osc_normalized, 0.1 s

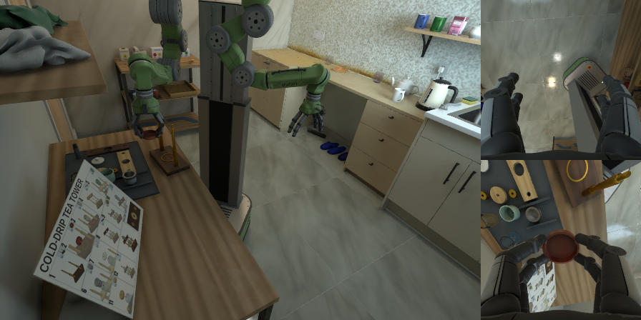R 409 -120 268, 1 -1 -100, -52 86 -2, 43, tips 19 -29 147, 18 30 146, -18 30 146, -18 -30 147. L 53 464 237, 0 0 -100, 67 -74 0, 126, tips 18 74 147, 18 -74 147, -18 -74 147, -18 74 147. Base. Camera 1179 468 791, -79 -21 -57, -30 95 7

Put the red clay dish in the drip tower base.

[-0.122, 0.063, 0.037, 0.004, 0.002, 0.089, 0.54, 0.000, 0.000, 0.000, 0.000, 0.000, 0.000, 0.000, 0.000, 0.000, 0.000, 0.000, 0.000, 0.000, 0.000, 0.000, 0.000, 0.000, 0.000, -1.00, 0.000, 0.000, 0.000, 0.000, 0.000, 0.000, 0.000, 0.000, 0.000, 0.000, 0.000, 0.000, 0.000, 0.000, 0.000]
